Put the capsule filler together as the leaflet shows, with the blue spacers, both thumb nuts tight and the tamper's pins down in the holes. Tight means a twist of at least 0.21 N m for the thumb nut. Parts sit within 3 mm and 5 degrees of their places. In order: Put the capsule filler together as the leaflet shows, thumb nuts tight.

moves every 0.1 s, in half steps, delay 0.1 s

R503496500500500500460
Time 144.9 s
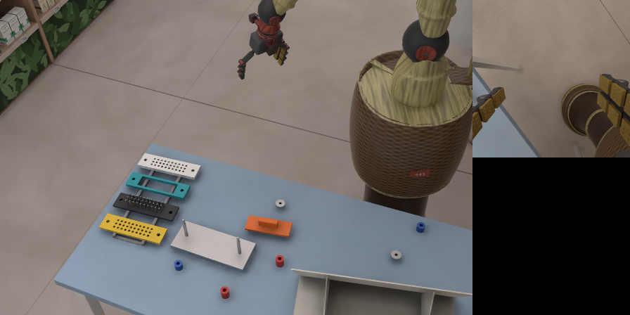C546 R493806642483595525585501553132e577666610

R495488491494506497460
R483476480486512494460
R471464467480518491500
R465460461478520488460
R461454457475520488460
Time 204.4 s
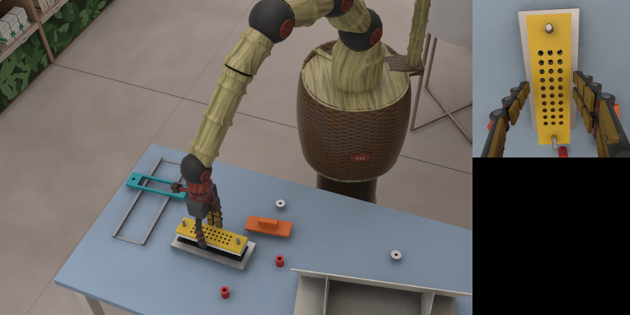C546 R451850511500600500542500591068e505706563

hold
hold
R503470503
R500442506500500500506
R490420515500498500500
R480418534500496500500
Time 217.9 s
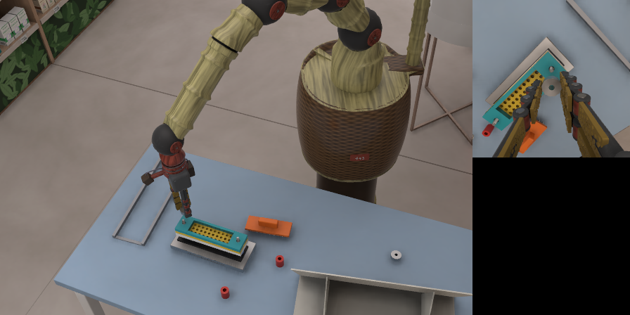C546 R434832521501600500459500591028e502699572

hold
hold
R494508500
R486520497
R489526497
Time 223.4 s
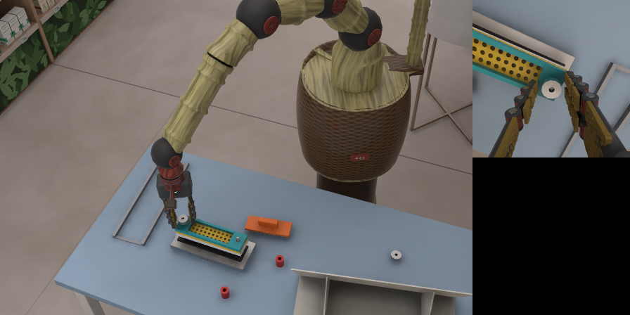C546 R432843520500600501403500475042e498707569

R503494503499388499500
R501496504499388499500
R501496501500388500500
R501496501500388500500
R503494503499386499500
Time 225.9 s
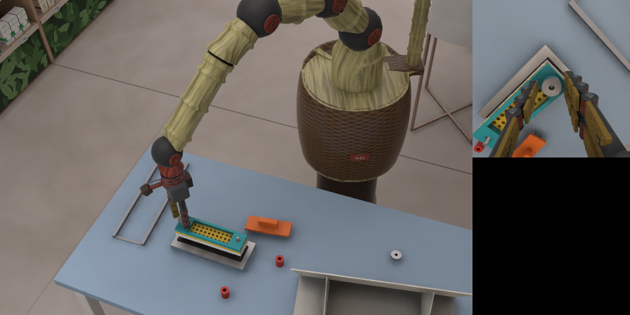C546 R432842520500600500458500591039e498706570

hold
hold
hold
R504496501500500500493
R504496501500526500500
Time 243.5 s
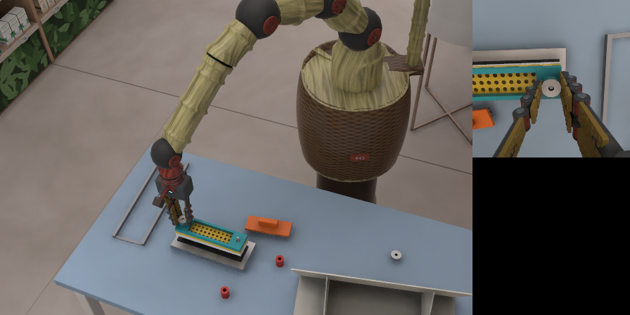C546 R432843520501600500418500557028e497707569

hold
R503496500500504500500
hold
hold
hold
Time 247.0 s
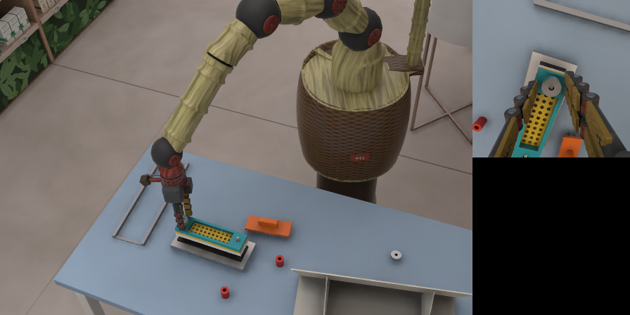C546 R432843520500600500497500600043e497707569

R501496501500434500500
R501498501500476500500
hold
hold
hold
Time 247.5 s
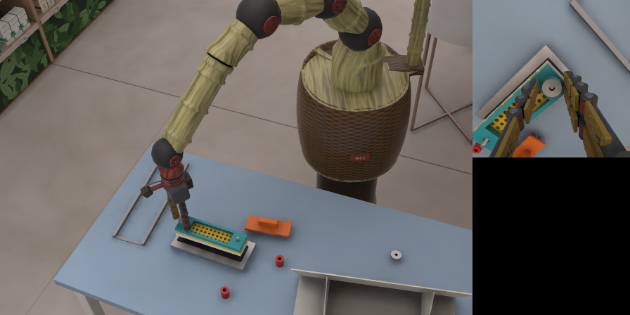C546 R432843520500600500458500591033e497707569

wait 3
R503496503500500500493
hold
hold
R503496503500540500500
R503496503500582500500
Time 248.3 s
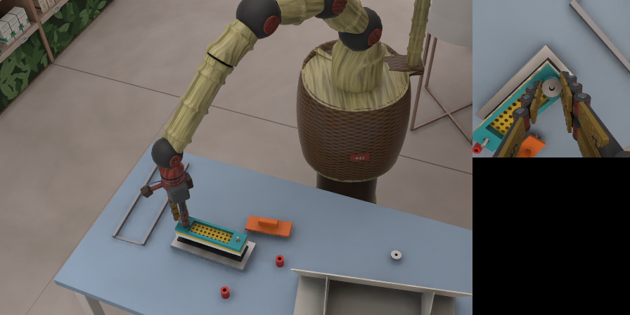C546 R432843520500600500458500591028e498707569

R503496503500598500500
R503496503500598500500
R503496503500600500504
R503496503501600501500
R503496503501598501500
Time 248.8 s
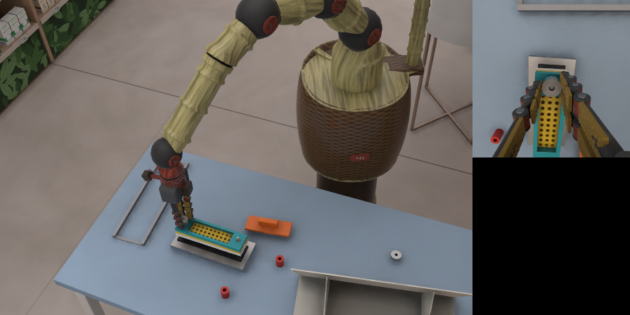C546 R432843520500600500548500588028e497707569

R503496503501598501500
R506496503500600500500
R506496503500600500500
R506496503500600500500
R506496503500600500500
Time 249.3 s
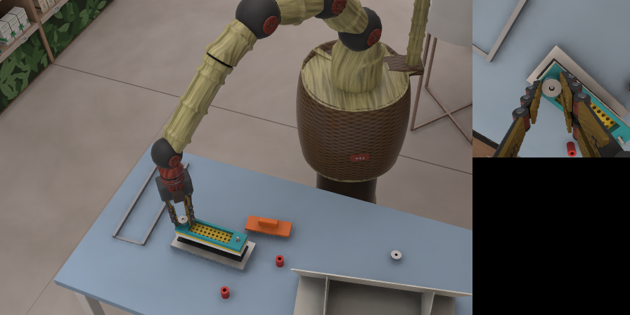C546 R432843520500600500599500515028e497707569

R506496503500600500500
R506496500500600500500
R504496499500600500500
R501496499500592500500
R501496499500560500500
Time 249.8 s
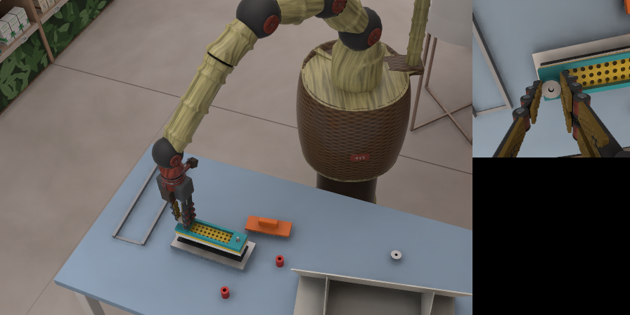C546 R432843520500600500578501438028e498707569

R504496501
hold
hold
R506496500500530500500
R506496500500554500500
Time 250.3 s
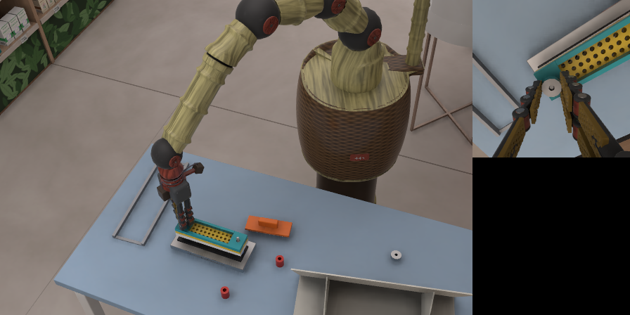C546 R432843520500600501558501418028e498707569

R506496500499542499500
hold
hold
R503496500499500501514
R503498500
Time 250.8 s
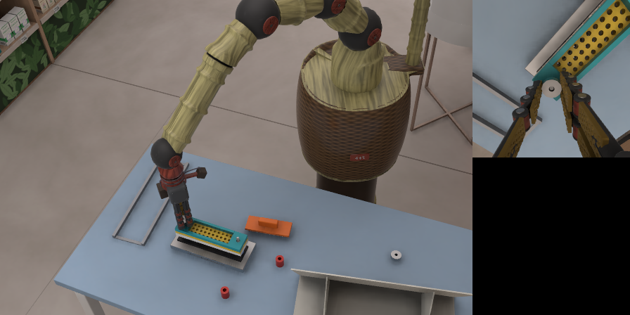C546 R432843520500600501536500407028e497707569

hold
hold
hold
hold
hold
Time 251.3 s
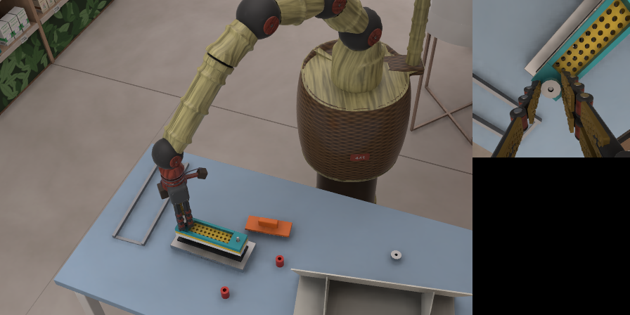C546 R432844520500600500536500407040e497707569

hold
hold
hold
R508472500500496500500
R518448499500490500504
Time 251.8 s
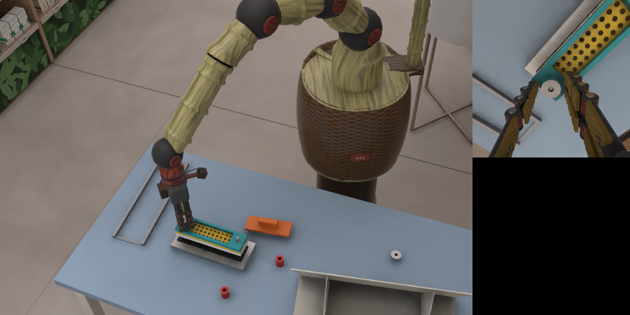C546 R432844520500600500536500407042e497707569

R543440495500478500500
R571456493500468500500
R594478488500464500500
R605496485501466499500
R611508482501466499500
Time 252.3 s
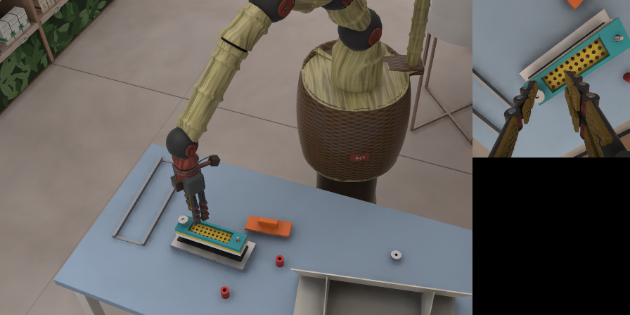C546 R446833518499600500555500417045e507696570

R611512482499466499500
R612512487499468499500
R612512487500468497500
R611510485500468497500
R612512484500468497500
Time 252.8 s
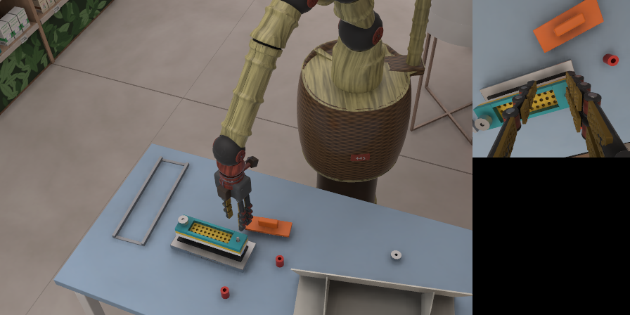C546 R475837513499600500578501437046e522690567

R612510484499468499500
R612512487500468500500
R611512485500468500500
R611512485500468497500
R611512485500470497500
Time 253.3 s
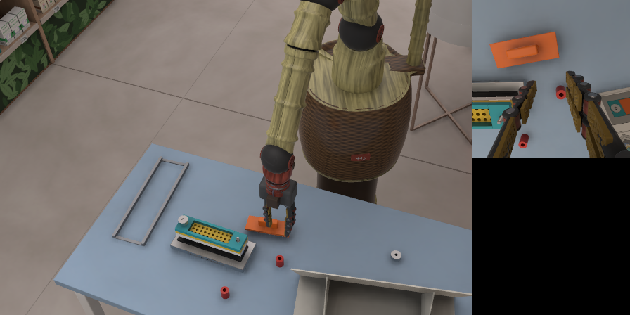C546 R508842507499600501594501466046e539687561

R609512484499470499500
R612512484499468499500
R612510484500468497500
R612510484500468497500
R609512484499468499500
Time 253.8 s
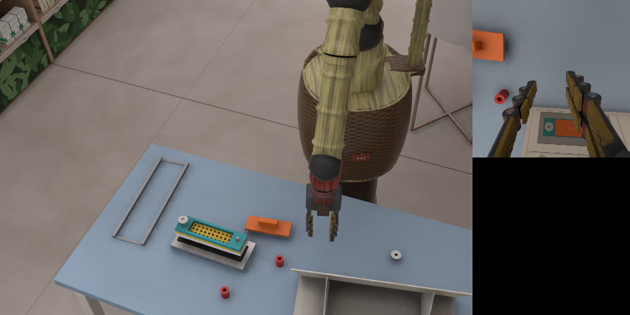C546 R538846503499600501600501495046e554688556

R609512484497468497500
R609512484499468496500
R609512484500468497500
R608514482500468497500
R601516484500466497500
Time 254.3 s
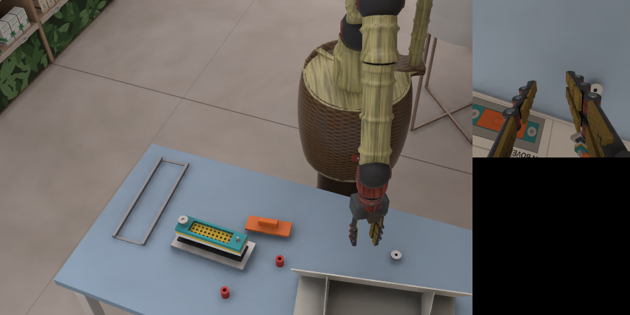C546 R567850498499600500597501525046e571691552

R587520486499468499500
R562524490499476499500
R540526495500486497500
R517518497
hold
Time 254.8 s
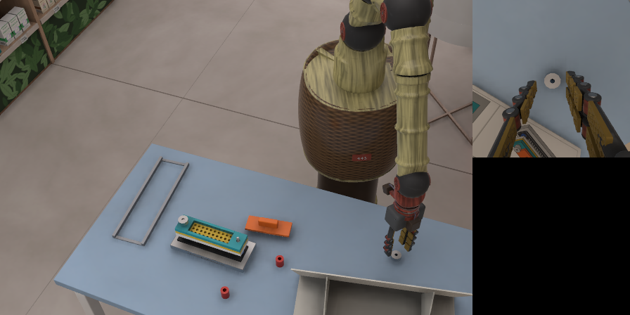C546 R585856495499600501589501545046e580696548

hold
hold
hold
hold
hold
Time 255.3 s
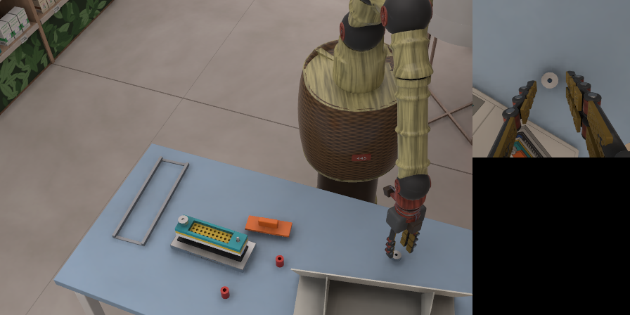C546 R586857495500600500589500545046e580696547

R496498501
hold
hold
hold
R497512503
R494526503
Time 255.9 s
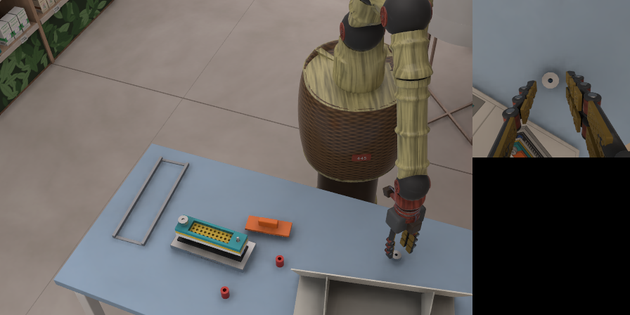C546 R586857494500600500589500545046e580697547

R494530503
R497520500499500499476
R499512501
R499504504
hold
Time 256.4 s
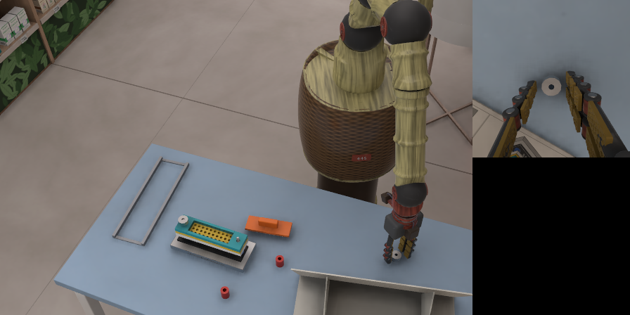C546 R585864494500600500589500545046e580701544

hold
hold
hold
hold
hold
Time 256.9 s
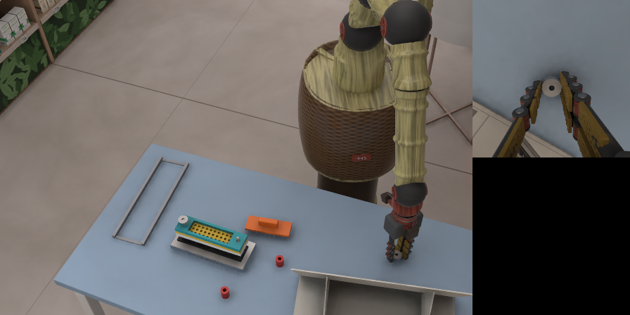C546 R585864495500600500589500545028e580702544

R497498500500500500493
hold
R499498501
hold
R497494503500498500504
R489474503500494500500
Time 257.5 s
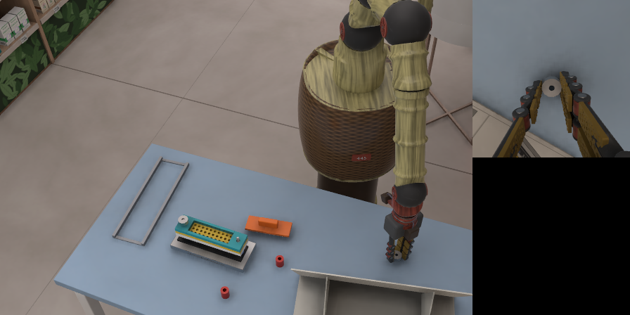C546 R585864495500600500589500545028e580702544

R477454502500490500500
R463448505500480500500
R452458508500470500500
R438468507500466500500
R429472504500464500500
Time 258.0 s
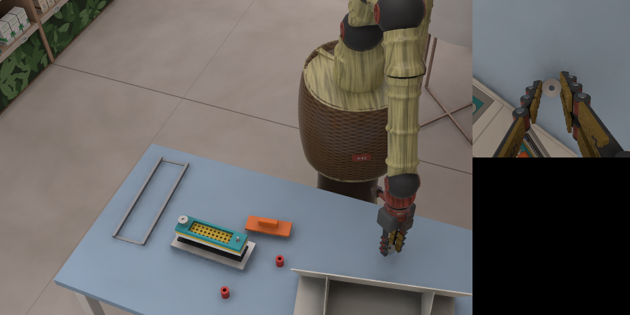C546 R578855495500600500581500558028e575695548

R421476507500462500500
R415476510500460500500
R412478510501460501500
R412478510500462503500
R411478508499462501500
